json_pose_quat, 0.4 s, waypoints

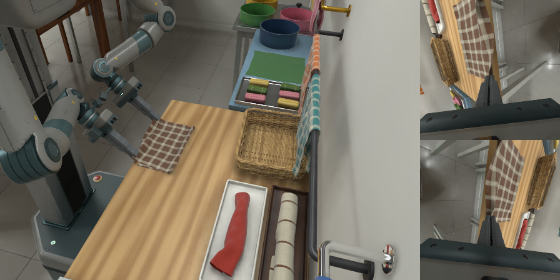R 340 -92 841, 74 0 -67, 67 0 74, 2. L 338 113 841, 74 0 -67, -67 -1 -74, 2. Base. Camera 766 -798 1616, -17 73 -67, 97 25 3
{"right": {"position": [0.340, -0.092, 0.841], "rotation": [0.286, 0.644, 0.648, 0.288], "gripper": 0.002}, "left": {"position": [0.338, 0.113, 0.841], "rotation": [0.287, -0.648, 0.644, -0.288], "gripper": 0.002}, "base": [0.000, 0.000, 0.000]}

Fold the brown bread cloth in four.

{"right": {"position": [0.367, -0.092, 0.880], "rotation": [0.272, 0.650, 0.653, 0.277], "gripper": 0.004}, "left": {"position": [0.366, 0.113, 0.887], "rotation": [0.275, -0.651, 0.651, -0.276], "gripper": 0.000}}
